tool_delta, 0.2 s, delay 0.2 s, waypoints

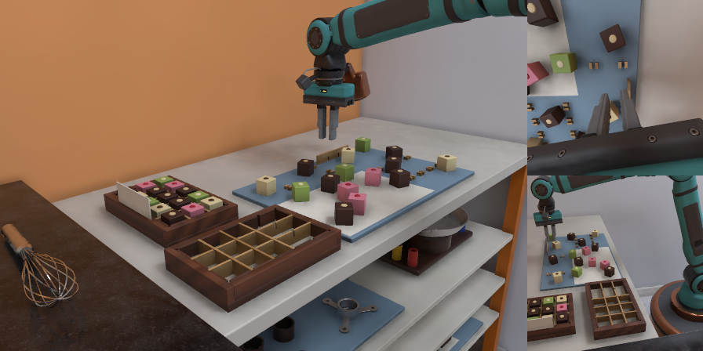R 146 279 1061, 0 100 -1, -81 0 58, 16. Camera 371, -1 34 94, 100 3 0

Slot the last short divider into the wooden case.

R439516524500500518500
